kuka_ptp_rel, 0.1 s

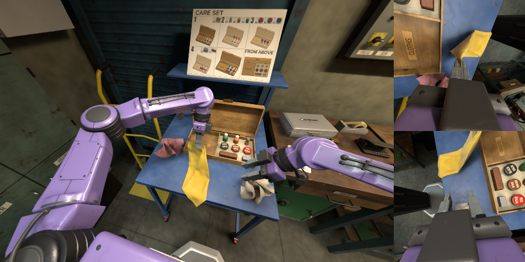R joints 129 57 54 125 -36 -54 -28, 413 -84 973, 2 61 -80, 100 -1 1, 40. L joints 103 28 78 79 -19 -123 4, 502 119 953, -34 0 -94, -94 -1 34, 2. Torso joints 692. Base. Camera 129 22 1412, 70 20 -69, 27 -96 0

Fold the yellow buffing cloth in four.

R: PTP_REL {A1 -0.46, A2 1.46, A3 0.26, A4 0.16, A5 0.52, A6 0.64, A7 -1.16}
L: PTP_REL {A1 1.40, A2 0.81, A3 0.34, A4 1.75, A5 -0.08, A6 0.23, A7 0.88}
L: GRIP(0.0)
